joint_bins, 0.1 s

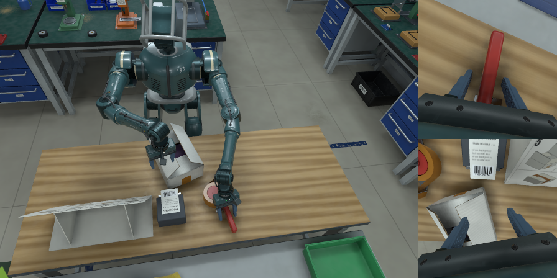R joints 97 7 -81 58 91 -103 -149, 551 -31 206, -1 -2 -100, 36 -93 2, 78. L joints 85 14 -109 31 -91 52 36, 731 248 18, 44 10 -89, 23 -97 0, 59. Torso joints 334. Base. Camera 1177 61 1167, -61 10 -79, 9 99 5

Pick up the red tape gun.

128 128 128 128 128 128 128 180 128 128 128 128 128 128 128 45 128 128 128 128
